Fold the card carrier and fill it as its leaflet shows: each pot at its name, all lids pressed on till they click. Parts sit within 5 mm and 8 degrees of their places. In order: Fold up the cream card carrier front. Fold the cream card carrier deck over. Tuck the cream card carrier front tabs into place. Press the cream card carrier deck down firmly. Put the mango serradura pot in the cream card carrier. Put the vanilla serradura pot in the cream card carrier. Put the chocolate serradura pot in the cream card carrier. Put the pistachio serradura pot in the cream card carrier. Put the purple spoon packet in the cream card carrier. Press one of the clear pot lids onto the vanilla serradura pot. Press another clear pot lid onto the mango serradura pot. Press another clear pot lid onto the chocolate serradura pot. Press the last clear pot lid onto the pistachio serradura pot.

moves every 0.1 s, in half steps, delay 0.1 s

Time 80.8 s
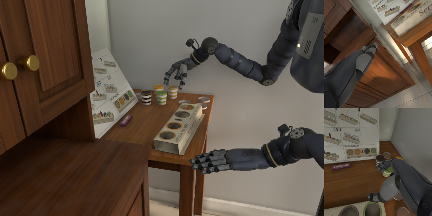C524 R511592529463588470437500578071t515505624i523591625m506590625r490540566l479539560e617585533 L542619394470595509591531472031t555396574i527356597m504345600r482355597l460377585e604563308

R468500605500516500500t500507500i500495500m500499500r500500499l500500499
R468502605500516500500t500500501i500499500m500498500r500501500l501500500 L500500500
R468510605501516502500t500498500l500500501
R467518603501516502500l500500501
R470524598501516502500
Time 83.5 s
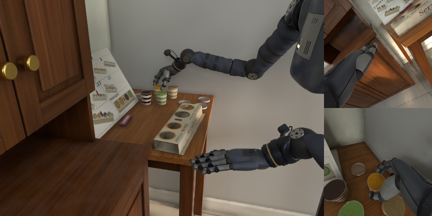C524 R496611575457588480457500590057t515511624i523583625m506583625r490540566l479539560e604580537 L542619394470595509591531472031t555396574i527356597m504345600r482355597l460377585e604563308

Rt500504500i500495500m500495500
Rt500504500i500495500m500495500
Rt500499500i501500500m500495500
Rt500504500i500499500m500499500l500500499
Rt500511499i500496500m500497499r500500497l500500498
Rt501519497i499492499m500494498l501500497
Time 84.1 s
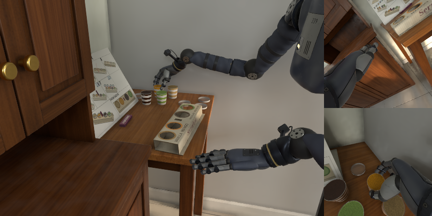C524 R496611575457588480457500590049t515514624i524578625m506578625r490540566l478539559e604580537 L542619394470595509591531472031t555396574i527356597m504345600r482355597l460377585e604563308

Ri499492499m500493498r500500497
Rt501518497i499490498m500490498r500500497l501501497
Rr500500497
Rr500500497l500500498
Rr500500497l500500498
R502488499
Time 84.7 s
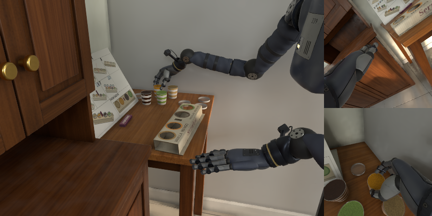C524 R496611575457588480457500590047t515516624i524577625m506577625r490540560l479540555e604580537 L542619394470595509591531472031t555396574i527356597m504345600r482355597l460377585e604563308

R501466497t502518497r500501497l500501498e504490512
R501440487500498500500
R504420471500496500500
R509426445500490500500r500501499l500501498
R512446419500484500500
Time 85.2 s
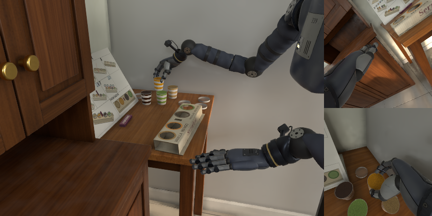C524 R497596568457588479454499589047t515516624i524577625m506577625r490541557l478541552e605578539 L542619394470595509591531472031t555396574i527356597m504345600r482355597l460377585e604563308

R514472398500482500500
R514488390498480501500r499501499
R514498390498480501500
R514500390500480500500e515516483
R514500390499480498500e510514483
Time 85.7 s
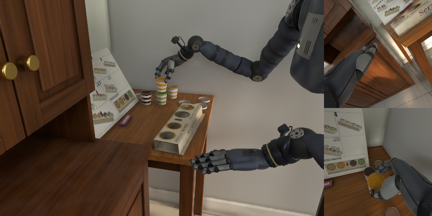C524 R501592539461588472440499580047t515516624i524577625m506577625r490542556l478542551e609583535 L542619394470595509591531472031t555396574i527356597m504345600r482355597l460377585e604563308

R516500389499480498500e507516478
R516500389498480501500
R516500392498480501500
R516502392499480498500
R514504390499480498500
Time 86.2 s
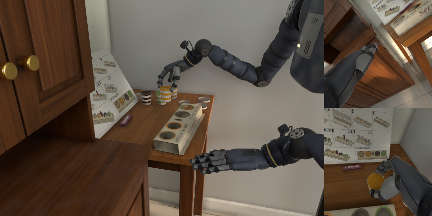C524 R505593509467588465426500567047t515516624i524577625m506577625r490542556l478542551e609588527 L542619394470595509591531472031t555396574i527356597m504345600r482355597l460377585e605563308

R514508390500480500500
R516512392500482500500
R515512395500482500500e492514467
R513514399498482501500
R511512414498484501500
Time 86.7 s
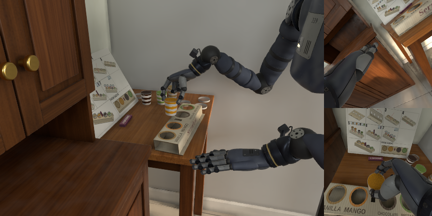C524 R509596480474588460416499554047t515516624i524577625m506577625r490542556l478542551e607592517 L542619394470595509591531472031t555396574i527356597m504345600r482355597l460377585e605563308

R511510434499488498500
R506506459500492500500
hold
R501500497
hold
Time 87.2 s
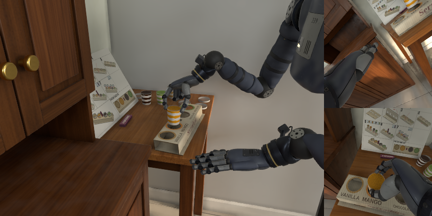C524 R510597470476588458412499548047t515516624i524577625m506577625r490542556l478542551e607593513 L542619394470595509591531472031t555396574i527356597m504345600r482355597l460377585e605563308

hold
R503514501
R504532499
R504542499
R502544499
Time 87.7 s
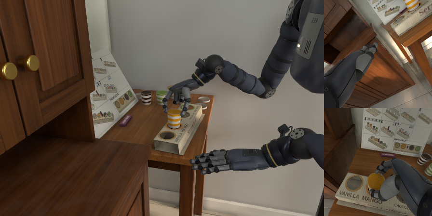C524 R510603470476588458412500548047t515516624i524577625m506577625r490542556l478542551e610594513 L542619394470595509591531472031t555396574i527356597m504345600r482355597l460377585e605563308

R500542500
R500536500
R501522502
hold
hold
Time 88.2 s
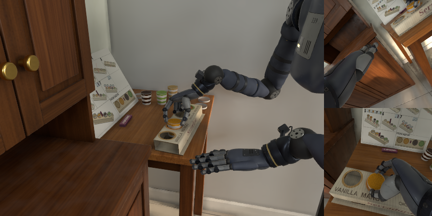C524 R510610470476588458412499548047t516516624i524577625m506577625r490542556l478542551e613595512 L542619394470595509591531472031t555396574i527356597m504345600r482355597l460377585e605563308

hold
Rt500514498i499493499m500493498r500501500
Rt500505500i500498500m500498500
Rt500499500i500501500m500501500r500499500
Rt500498500i500502500m500502500r500499500
Rt500497500i500503500m500503500
Rt500496500i500504500m500504500
Rt500492500i500509500m500509500r500499504l500499504
Rt499493500i499507500l500499503
